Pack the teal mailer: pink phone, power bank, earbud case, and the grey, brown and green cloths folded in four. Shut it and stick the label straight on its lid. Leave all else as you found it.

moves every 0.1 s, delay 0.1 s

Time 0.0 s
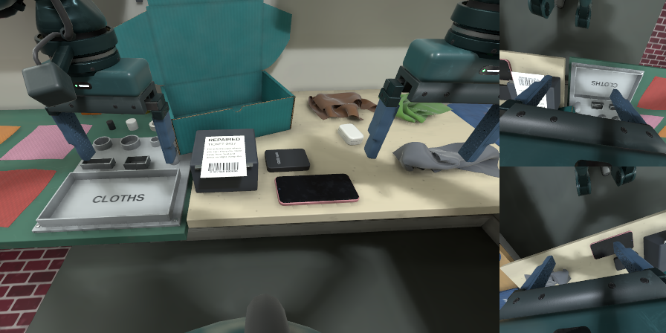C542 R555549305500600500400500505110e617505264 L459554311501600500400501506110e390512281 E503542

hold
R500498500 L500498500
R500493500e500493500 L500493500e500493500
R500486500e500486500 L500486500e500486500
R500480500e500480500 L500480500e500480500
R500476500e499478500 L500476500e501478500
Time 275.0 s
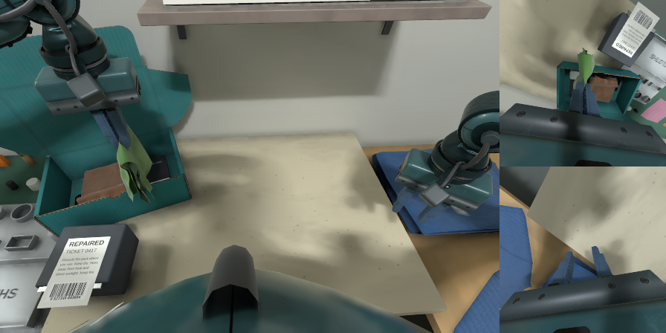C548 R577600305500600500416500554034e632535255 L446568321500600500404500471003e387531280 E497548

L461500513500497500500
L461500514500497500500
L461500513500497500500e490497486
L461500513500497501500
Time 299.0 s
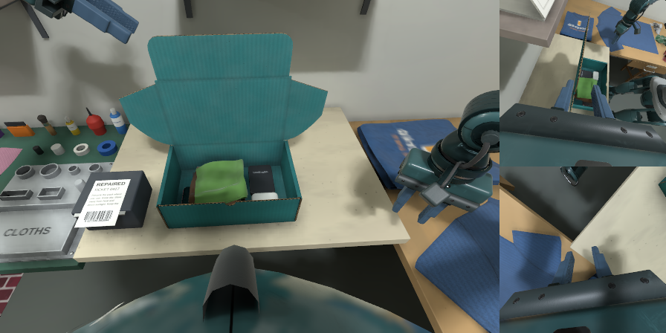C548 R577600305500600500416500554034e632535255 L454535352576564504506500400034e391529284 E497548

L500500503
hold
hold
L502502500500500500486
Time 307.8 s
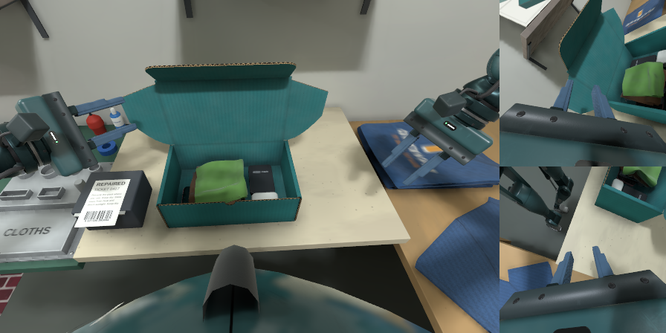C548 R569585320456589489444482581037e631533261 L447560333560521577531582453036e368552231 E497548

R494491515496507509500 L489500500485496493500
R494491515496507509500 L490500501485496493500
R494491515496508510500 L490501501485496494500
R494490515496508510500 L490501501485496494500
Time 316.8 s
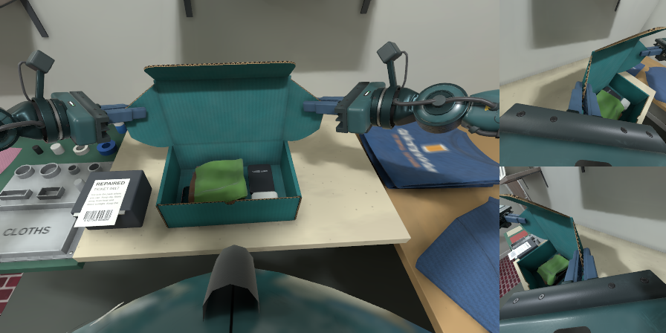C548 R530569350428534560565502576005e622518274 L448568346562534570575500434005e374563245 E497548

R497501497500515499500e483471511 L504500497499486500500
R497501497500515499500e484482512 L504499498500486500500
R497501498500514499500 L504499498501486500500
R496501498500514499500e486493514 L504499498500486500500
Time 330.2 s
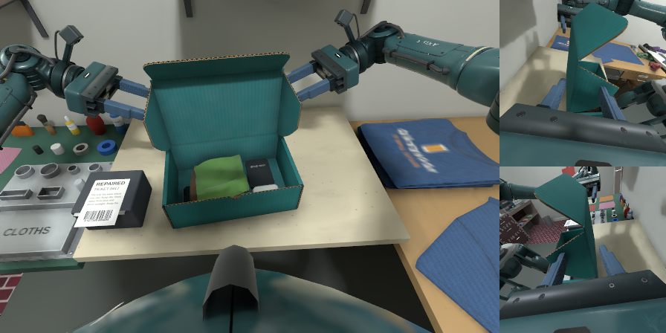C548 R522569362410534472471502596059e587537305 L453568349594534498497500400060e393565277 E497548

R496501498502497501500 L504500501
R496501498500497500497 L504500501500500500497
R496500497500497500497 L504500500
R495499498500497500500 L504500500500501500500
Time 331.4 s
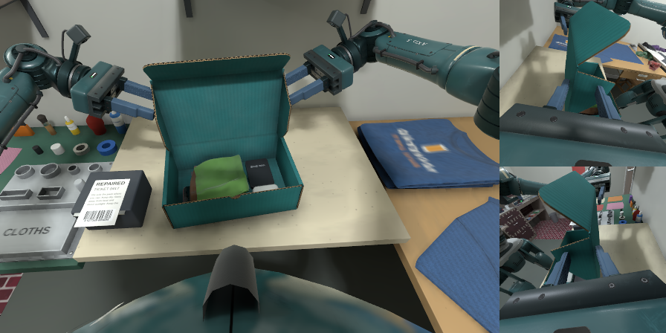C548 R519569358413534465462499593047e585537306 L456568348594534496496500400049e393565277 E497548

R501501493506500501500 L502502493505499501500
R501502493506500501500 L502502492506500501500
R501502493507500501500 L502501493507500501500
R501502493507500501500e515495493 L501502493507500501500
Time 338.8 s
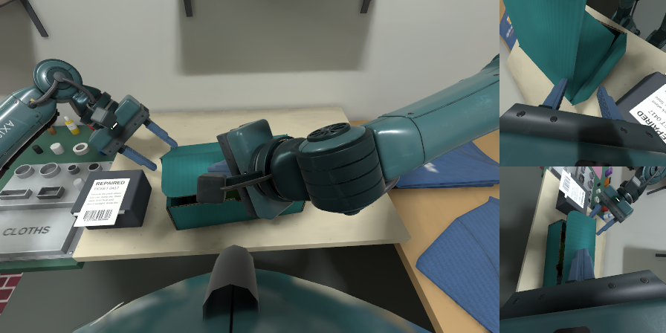C548 R484571306440561551465422552000e585524305 L456593337562579499431554452057e390568272 E497548

R480505494501502499500 L500504504
R489503497
hold
hold
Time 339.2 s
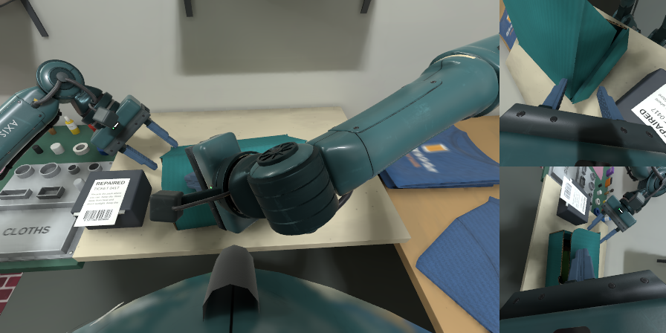C548 R478573304441562553465422552000e576525308 L455593338562579499431554451057e391568273 E497548

hold
R500503502
R500505503
R500507503e501502501
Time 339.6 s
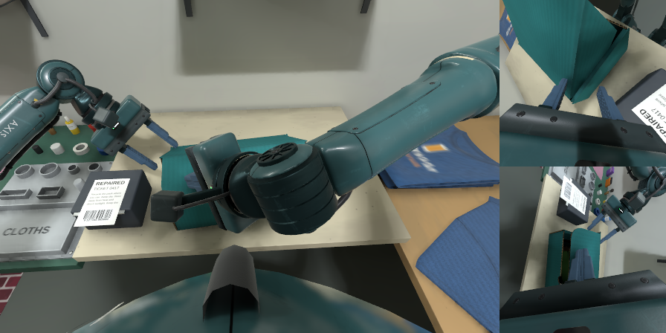C548 R478573304441562552465422552000e577525308 L455593338562579499431553451057e391568273 E497548

R500509502e500503501
R500512502
R500514502
R499513504
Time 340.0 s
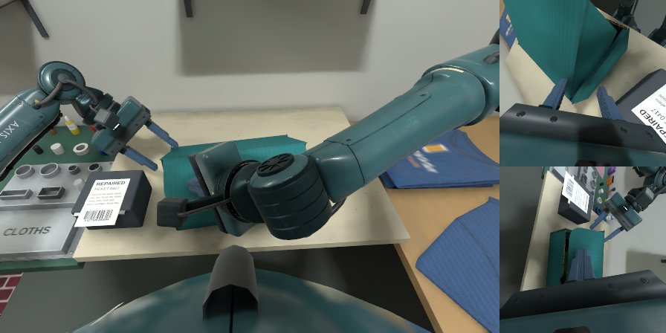C548 R478578305441561552465422552000e577528308 L455594338562579499431553451056e391568273 E497548

R499513505
R499513506 L500500500
R499512508
R499512508
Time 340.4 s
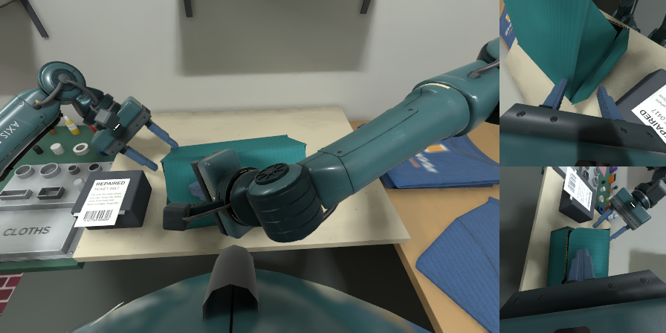C548 R478583307441561552465422552000e577532308 L456594338561579499431553451056e391568273 E497548

R499510509
R499508509
R499505508
R499504508
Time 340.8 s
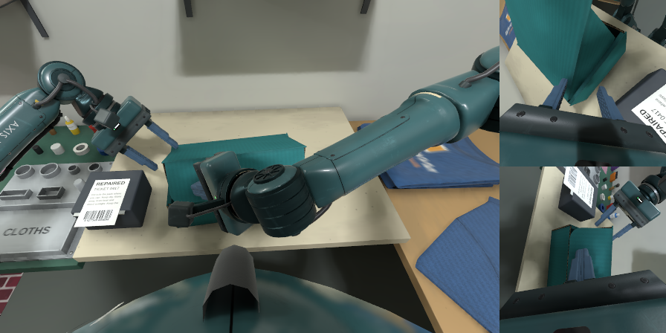C548 R477586310441561552465422552000e577534308 L455594338561579499431553451056e391568273 E497548

R499503508
R499503507
R499502505
hold
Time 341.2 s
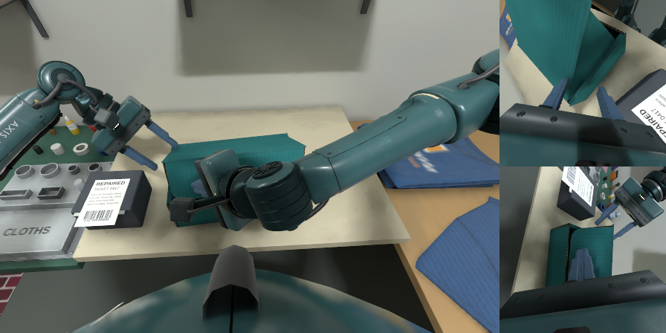C548 R477587312441562552465422552000e578535308 L455594338561579499431553451056e390568273 E497548

R499501503
hold
hold
R499501503
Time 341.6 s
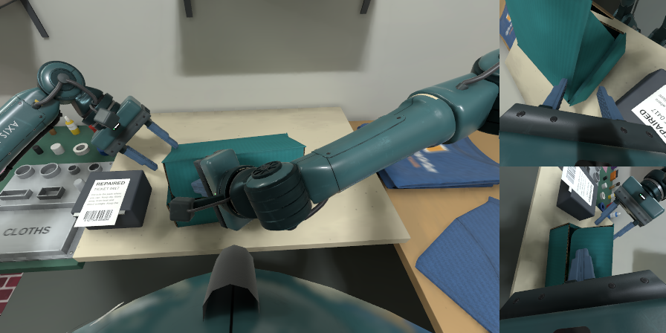C548 R477587312441562552465422552000e578535308 L455594338561579499431553451057e390568273 E497548

R499501504
R499500506
R499500507
R499500508
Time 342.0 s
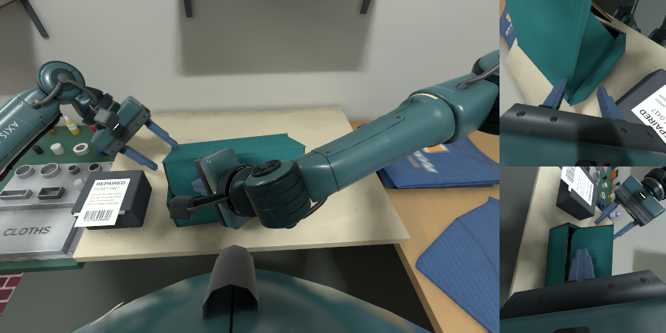C548 R477588313441562552465422552000e578535308 L455594338562579499431553451057e390568273 E497548

R499500508e499496500
R499499507
R499499506
hold
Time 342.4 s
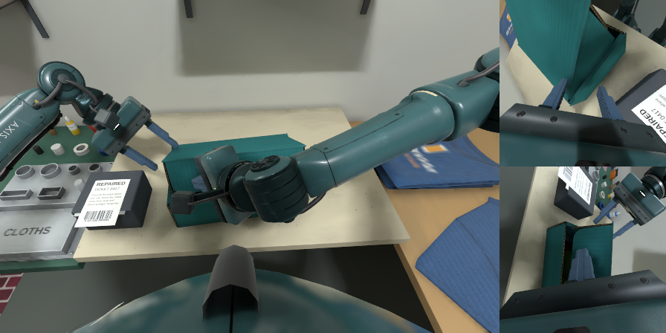C548 R476588315441562552465422552000e578534308 L455594338562579499431554451057e390568273 E497548

hold
hold
R499501503 L500502499
R500503502 L500503499
R500506501 L500504498
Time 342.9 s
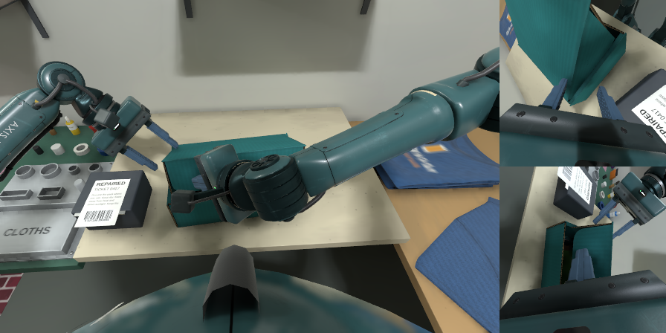C548 R476588315441562552465422552000e578535308 L455594338562579499431554451057e390568273 E497548

R500508501 L500505498
R500509501 L500505497
R500509500 L500505497
R500509500 L500505498
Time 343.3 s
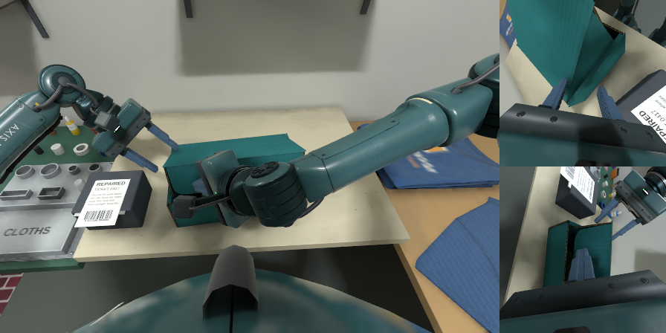C548 R476591314441562552465422552000e578538308 L455595338562579499431554451057e390569272 E497548

R500509500 L500505498
R500508501 L500505498
R500507501
R500504502 L500503499
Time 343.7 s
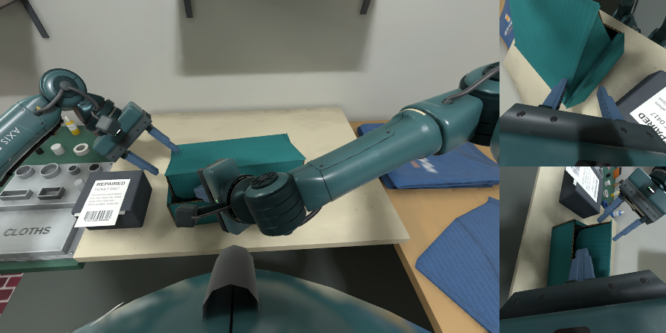C548 R477595313441562552465422552000e578540308 L456596337562579499431554451057e390569271 E497548

R499502502 L500503499
hold
R499501502
hold
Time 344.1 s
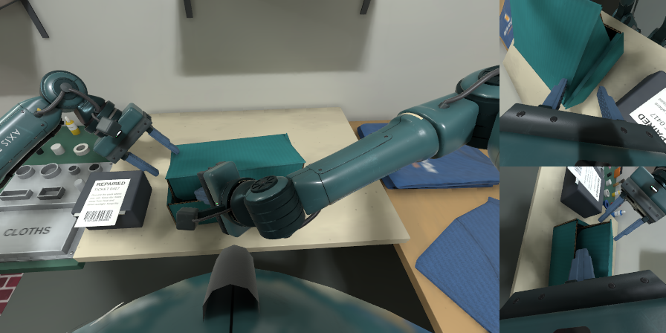C548 R477596313441562552465422552000e577541308 L456597337562579499431554451057e390569271 E497548

hold
hold
R500498499499500499500
R501495495498500497500
R502491492497500496500
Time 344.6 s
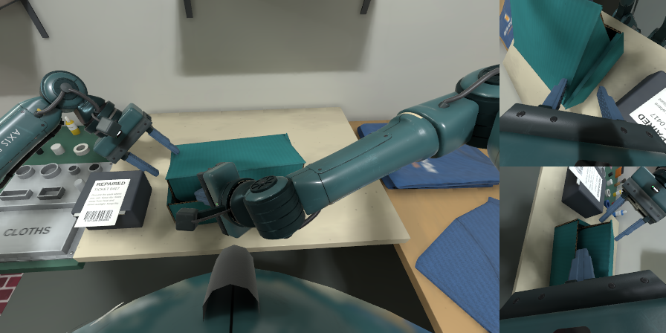C548 R477595312442564551463424553000e577540308 L456597337562579499431554451057e390569271 E497548

R503488491495500494500e493477502 Le500500500
R505485494493500492500e495467501
R507483496491500489500e495464499
R510482500489500488500e499463496
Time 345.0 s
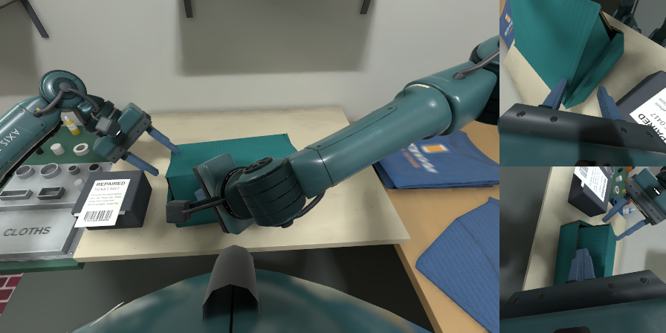C548 R479589309450574545455434560000e575528309 L456596337562578499431554451057e390569271 E497548

R512481503488500487500e501464494
R513481505487500486500
R513483506487500486500
R513487508487500486500
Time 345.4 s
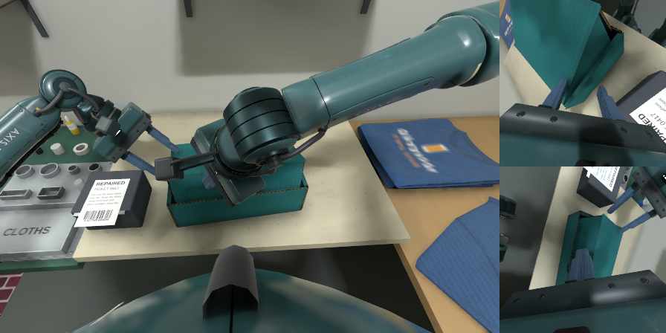C548 R484582312466589531444455570000e575515306 L456596337562578499431554451057e390569271 E497548

R514492511487500486500
R514496514488500487500
R514499516488500487500
R514502517488500487500
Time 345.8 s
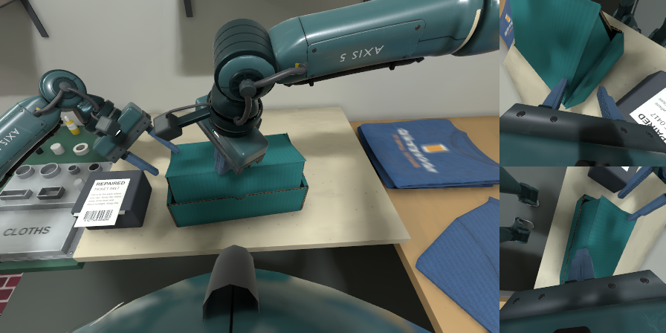C548 R490579317484598514438479576000e573513306 L456596337562578499431554451057e390569271 E497548

R513503517488500487500
R511507514491500490500
R507511511494500493500
R504515506497500496500 L500502499
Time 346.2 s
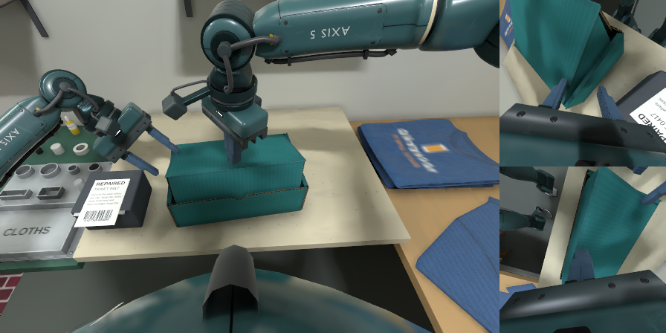C548 R495582323499600501436499577000e568515307 L456596337562578499431554451057e390569271 E497548

R501517503 L499500499
R500517500 L497497499
R501516498 L495492500
R501514497 L492487500
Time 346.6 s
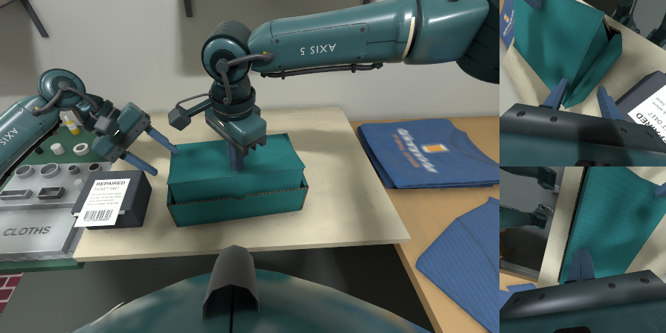C548 R495588324500600500436500577000e567519308 L455595336561579499431553451056e389569271 E497548

R500514498 L488483499
R500513499e498503501 L485479498
R500512499 L483478498
R500509499 L485481498
